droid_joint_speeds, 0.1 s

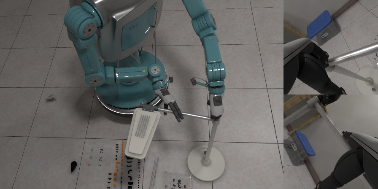R joints 16 8 -54 90 -76 -79 84, 472 -123 499, 48 -41 -78, 79 -18 59, 96, tips 15 -12 123, 24 147 92, 4 157 97. L joints 61 2 -48 72 24 -68 10, 622 -16 558, -9 7 -99, -81 57 12, 39, tips 15 12 123, 20 -41 64, 6 -42 62. Torso joints 77. Camera 916 -558 1665, -45 31 -84, 68 72 -11

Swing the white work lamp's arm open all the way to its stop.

[0.05, 0.27, 0.02, 0.13, 0.12, 0.19, 0.04, 0.00, 0.000, 0.000, 0.000, 0.032, 0.020, -0.015, 0.000, 0.000, 0.000, 0.00, 0.00, 0.00, 0.00, 0.00, 0.00, 0.00, 0.58, 0.000, 0.000, 0.000, 0.000, 0.000, 0.000, -0.003, 0.011, 0.004, -0.001]
